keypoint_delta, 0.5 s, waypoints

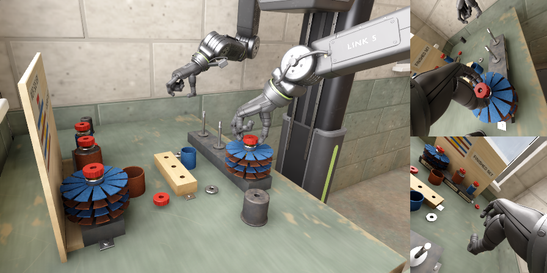R -71 206 796, -16 98 -8, -88 -18 -43, 26, tips 13 13 90, 13 66 91, 5 37 62, -8 34 55, -18 33 50. L 118 238 565, 3 100 0, 87 -2 -48, 37, tips 13 -14 104, 20 -64 105, 5 -64 106, -8 -34 55, -18 -33 48. Base. Camera 358, 1 39 92, 100 -4 0

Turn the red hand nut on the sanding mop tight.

R500500501504501501496499497i500500500m500500500r500500500l501500499 L502499498499500543489498457t500500500i500500500m500500500r500500501l501500501 B500500500
